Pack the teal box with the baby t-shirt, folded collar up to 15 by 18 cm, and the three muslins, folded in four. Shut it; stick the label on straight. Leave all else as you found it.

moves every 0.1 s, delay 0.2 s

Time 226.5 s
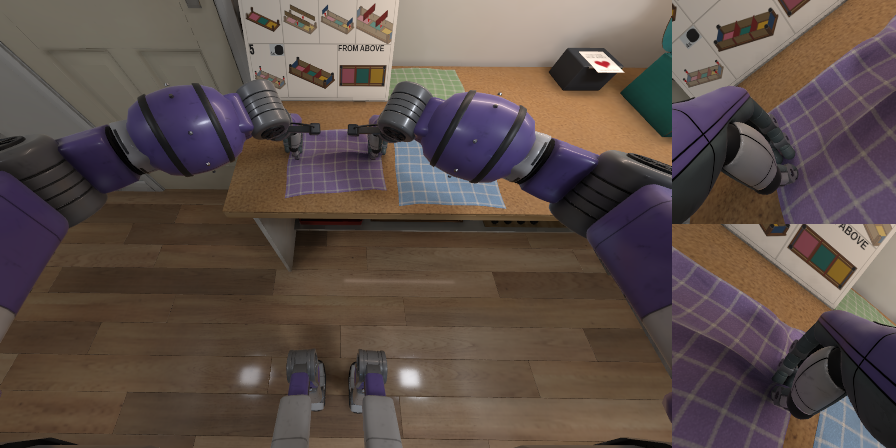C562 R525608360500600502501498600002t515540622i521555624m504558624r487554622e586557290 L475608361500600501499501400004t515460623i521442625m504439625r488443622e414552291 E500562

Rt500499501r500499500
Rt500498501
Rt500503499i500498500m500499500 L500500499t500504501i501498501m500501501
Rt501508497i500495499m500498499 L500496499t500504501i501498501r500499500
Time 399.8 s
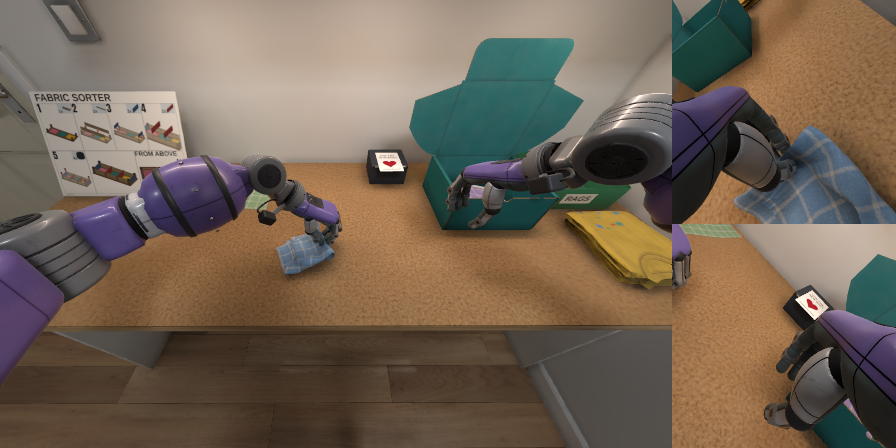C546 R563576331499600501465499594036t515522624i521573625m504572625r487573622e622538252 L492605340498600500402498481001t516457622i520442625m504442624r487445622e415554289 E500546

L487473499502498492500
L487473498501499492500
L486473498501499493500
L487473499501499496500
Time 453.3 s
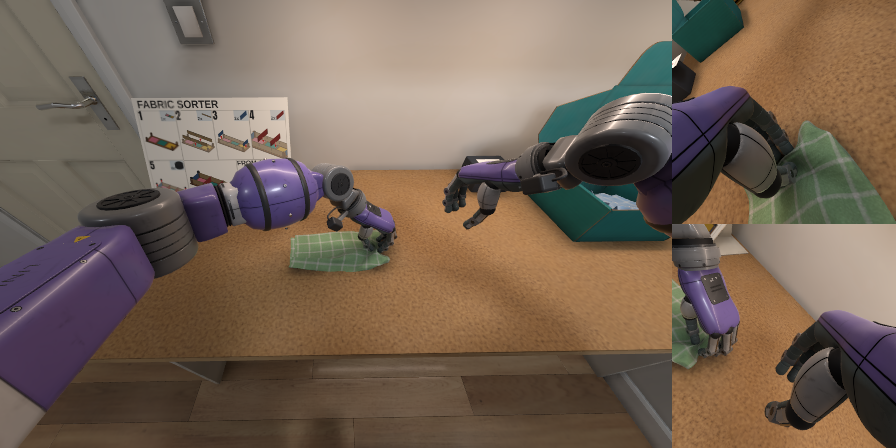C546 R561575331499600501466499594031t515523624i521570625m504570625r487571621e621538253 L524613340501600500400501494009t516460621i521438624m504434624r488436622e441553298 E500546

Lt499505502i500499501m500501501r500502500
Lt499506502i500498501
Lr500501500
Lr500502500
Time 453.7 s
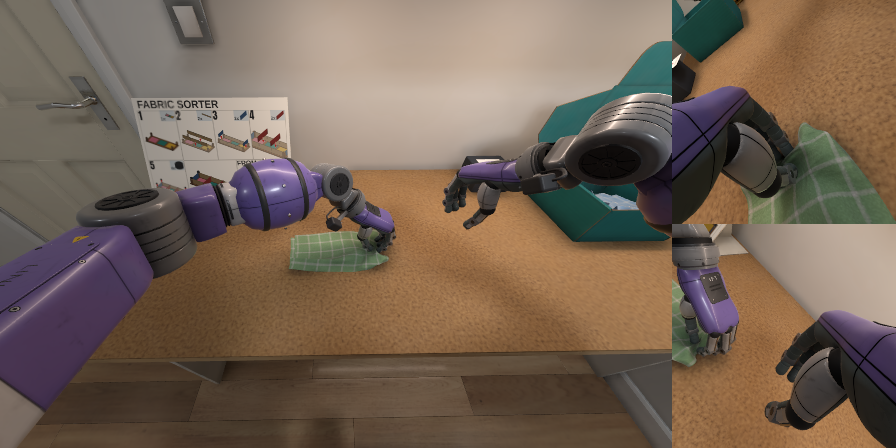C546 R561575331499600501466499594031t515524624i521570625m504570625r487571621e621538253 L524613340501600500400501494011t516463622i521439624m504435625r488439622e441553298 E500546

Lt500503501
Lt500503501
hold
L499502500t500499500i500502500m500501500
L498502500t500495499i500503499m500502499
L497502500t501491498i500506499m501504499
L497502500t501491497
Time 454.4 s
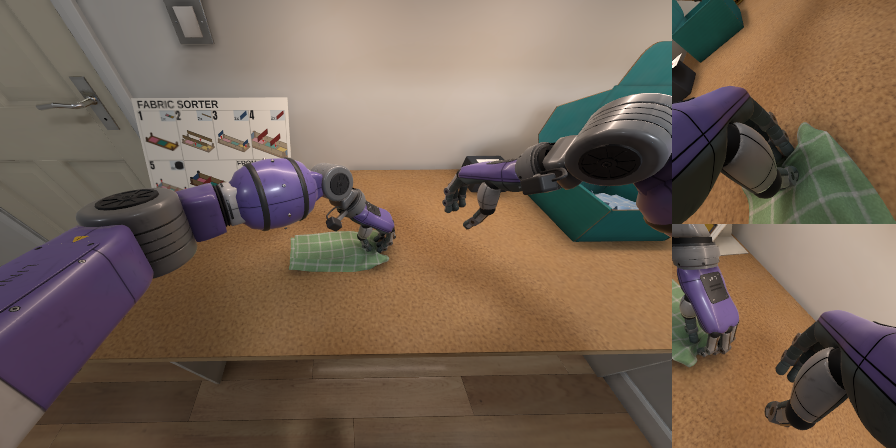C546 R561575331499600501466499594031t515523624i521570625m504570625r487571621e621538253 L524612340501600500400501494012t515464623i521438625m504435625r488441622e441553298 E500546

L497502500i500505499r500501500
L496502500t500495498i500506498m500503499r500502500
hold
hold
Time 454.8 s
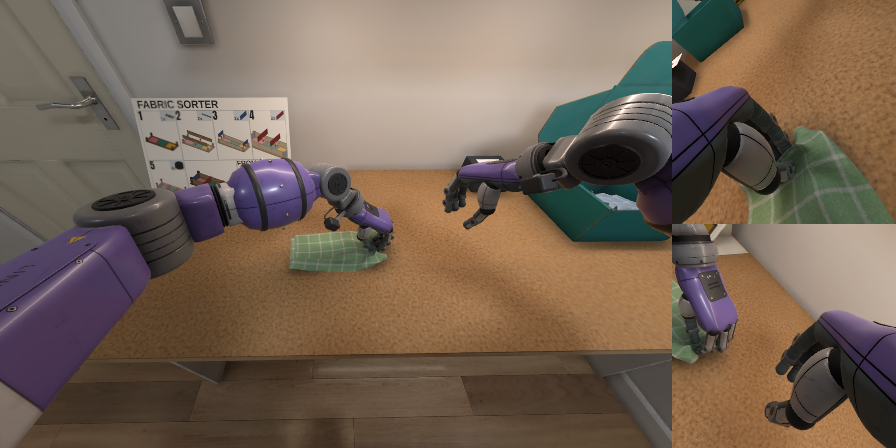C546 R561575331499600501466499594031t515523624i521570625m504570625r487571621e621538253 L523613340501600500400501494003t516457621i521439625m505438624r488441622e440553298 E500546

Lm500502500
hold
hold
Li499505499
hold
hold
Lm500502499r500501500
Li500505498
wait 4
L499496500
L498490500e497491502
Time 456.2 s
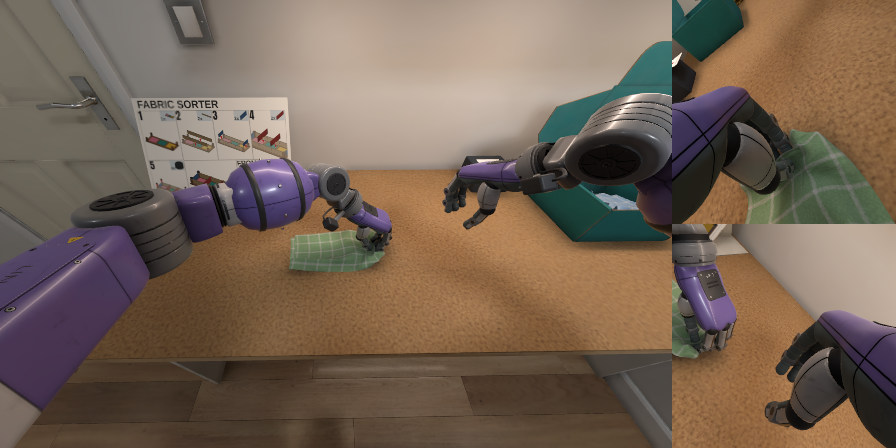C546 R561575331499600501466499594031t515524624i521570625m504570625r487571621e621538253 L523613340501600500400501494000t515456621i521441624m504441624r488444622e439553298 E500546

L498483501m500501500
L497479500
L495478500500500498500
L493479499500500496500
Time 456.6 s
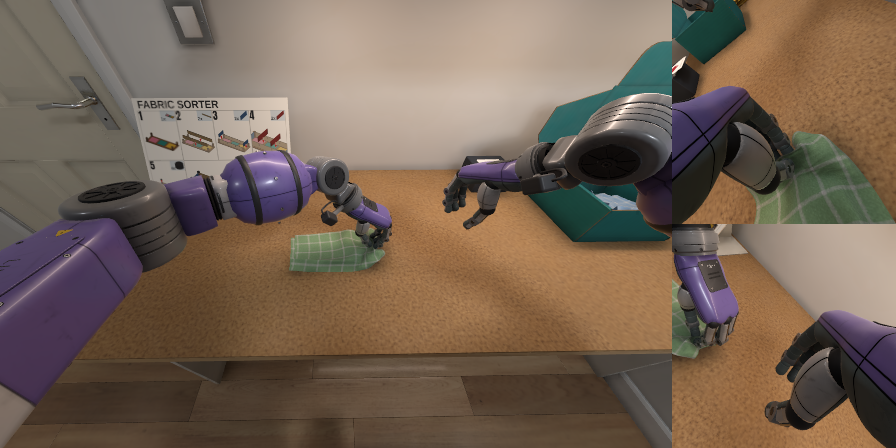C546 R561576331499600501466499594031t515524624i521570625m504570625r487571621e621538253 L522608340500600500400500494000t515456621i521443624m504442623r488444622e438550299 E500546

L489480499500500495500t501496499
L486480499500500494500
L483483499500500494500
L481485499500500493500i500505499
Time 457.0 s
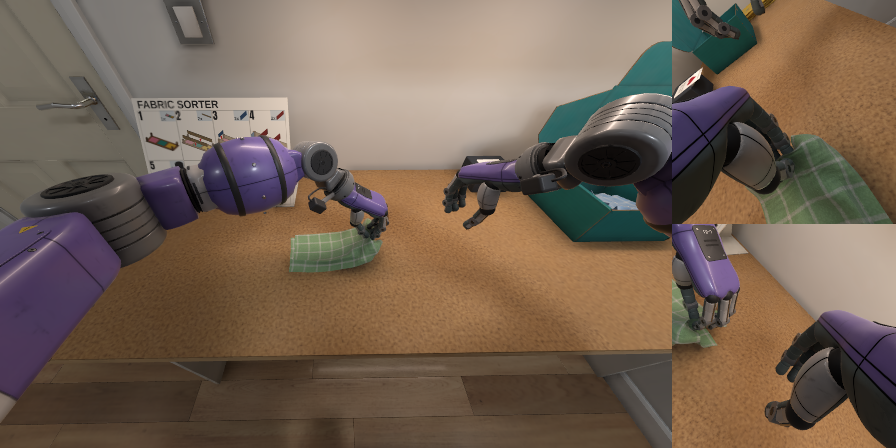C546 R561576331499600501466499594031t515524624i521570625m504570625r487571621e621538253 L518599339506600500400506494000t515456621i521442624m504442624r488444622e433547298 E500546

L481489498500500493500e475500490
L480491498501499492500m500501500r500501500
L478493499501499492500
L476495499500499491500t501495499
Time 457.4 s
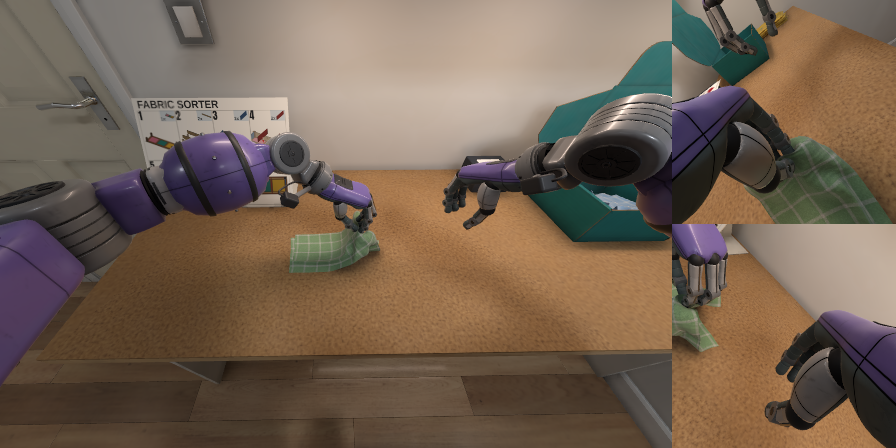C546 R561576331499600501466499594031t515524624i521570625m504570625r487571621e621538253 L511593339516599501402516494000t515456621i521443624m504442624r488444622e423547295 E500546

L476496499500499491500i499505498
L477498499500499491500m500501500r500501500
L477502499501500490500t501495498i499506498
L477506499501500489500
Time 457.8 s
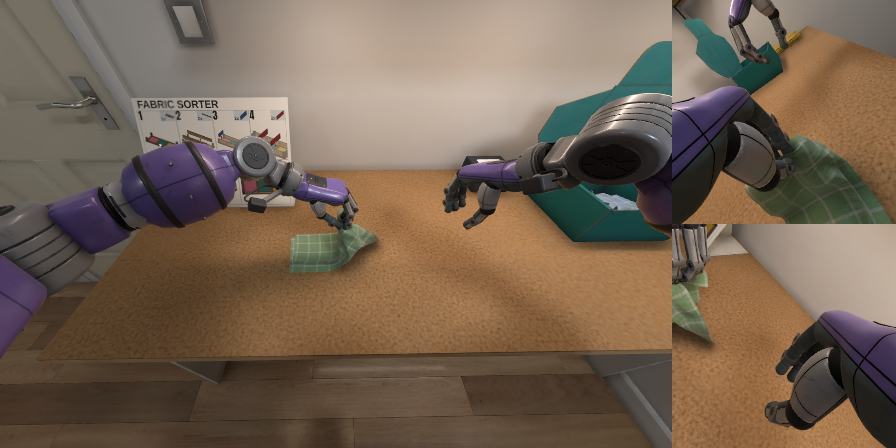C546 R561575331499600501466499594031t515524624i521570625m504570625r487571621e621538253 L502590338529596503405529492000t515455621i521442625m504443624r488445622e412551288 E500546

L477509499501500489500i500507498m500501500
L477511499500500489500e488516482
L478513498500500488500e490516482
L480513499501499488500t501494498r500501500
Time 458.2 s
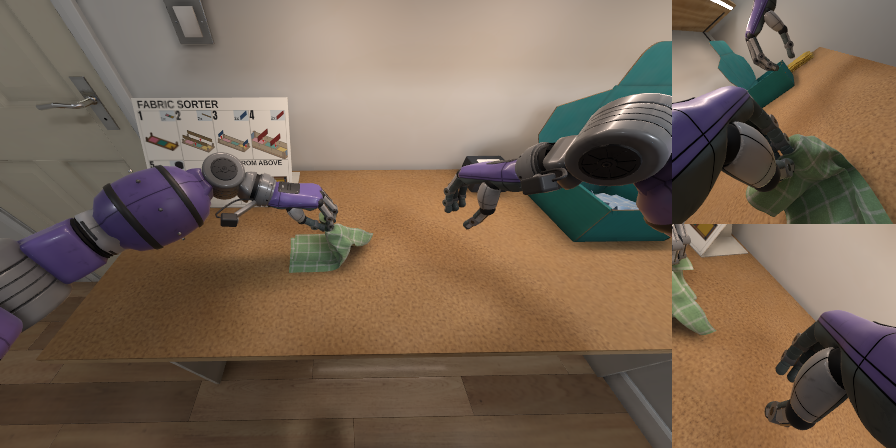C546 R561575331499600501466499594031t515524624i521570625m504570625r487571621e621538253 L492593338544590504410544493000t515456621i521443625m504444624r488445622e405558280 E500546

L481515499501499487500
L482516499501499486500m500501500
L483518499501499486500
L484518499502500487500i499507498
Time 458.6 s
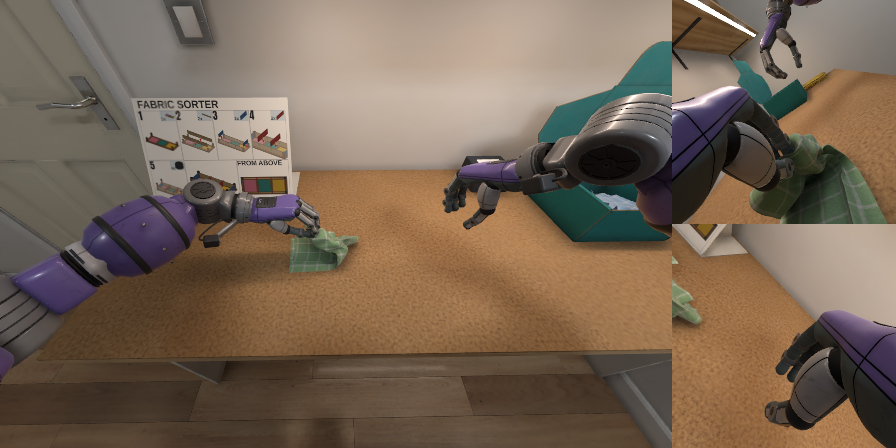C546 R561576331499600501466499594031t515524624i521570625m504570625r487571621e621538253 L484598337560580506420560492000t515455622i521443625m504444624r488446622e402565273 E500546

L488515499501500489500
L492511499501500492500e509517493
L496506499t501493498r500501500
L499503499500500499500m500501500
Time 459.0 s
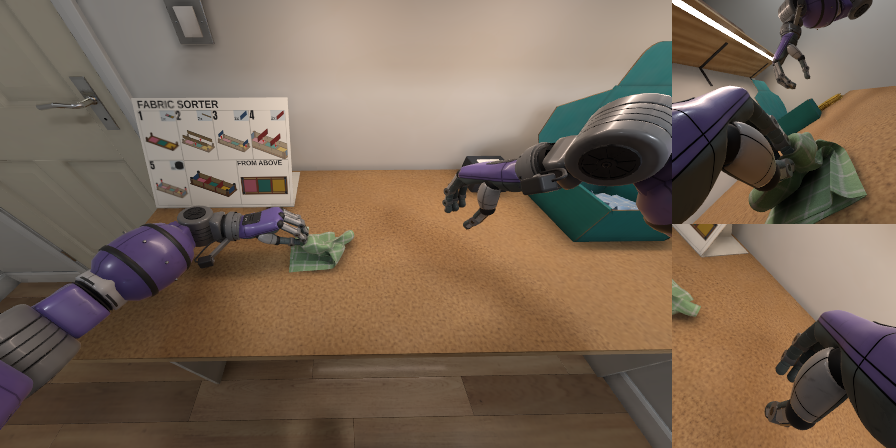C546 R561576331499600501466499594031t515524624i521570625m504570625r487571621e621538253 L479604337573568507432573493000t515456622i521443625m504444624r488446622e405574268 E500546

L500500500i500507497
Li500508497m500502499
Lt502493497
hold
hold
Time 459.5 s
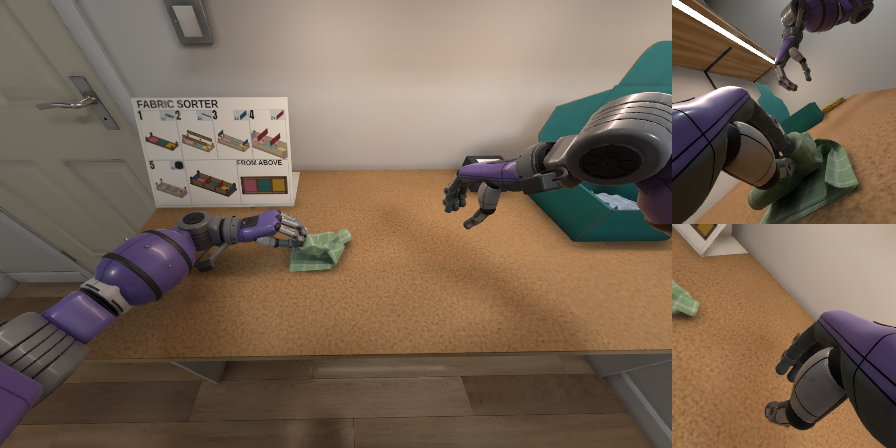C546 R561575331499600501466499594031t515524624i521570625m504570625r487571621e621538253 L478605337574566508434575493000t515455622i521442625m504444624r488447622e406577267 E500546

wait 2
L498502500
L497503500
Lt501497499i499506498m500501500r500499500
Lt500505501i500501499m500498500r500495500
